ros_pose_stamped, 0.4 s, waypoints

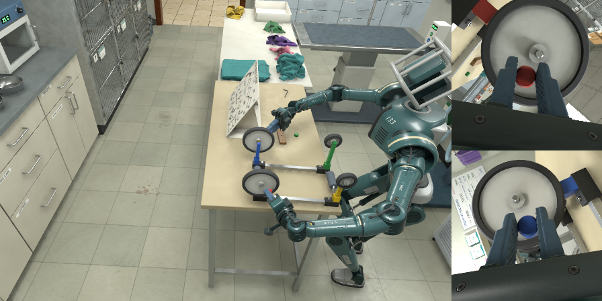R 610 49 963, 46 86 -24, -23 -14 -96, 22. L 539 448 959, 58 -79 -20, 47 12 88, 22. Base. Camera 500 1277 1882, 19 -73 -66, -96 -29 4
right_pose: {position: {x: 0.6099, y: 0.0488, z: 0.9632}, orientation: {x: -0.749, y: 0.242, z: -0.110, w: 0.608}}
right_gripper: {position: 0.0218}
left_pose: {position: {x: 0.5389, y: 0.4475, z: 0.9589}, orientation: {x: 0.661, y: 0.406, z: 0.055, w: 0.629}}
left_gripper: {position: 0.0217}
base: {forward: 0.0000, left: 0.0000, turn_left: 0.000}

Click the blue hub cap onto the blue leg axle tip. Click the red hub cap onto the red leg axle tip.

right_pose: {position: {x: 0.6307, y: 0.0746, z: 0.9605}, orientation: {x: -0.711, y: 0.244, z: -0.129, w: 0.647}}
right_gripper: {position: 0.0001}
left_pose: {position: {x: 0.5388, y: 0.4474, z: 0.9590}, orientation: {x: 0.661, y: 0.405, z: 0.055, w: 0.629}}
left_gripper: {position: 0.0001}
base: {forward: -0.0002, left: -0.0001, turn_left: 0.000}
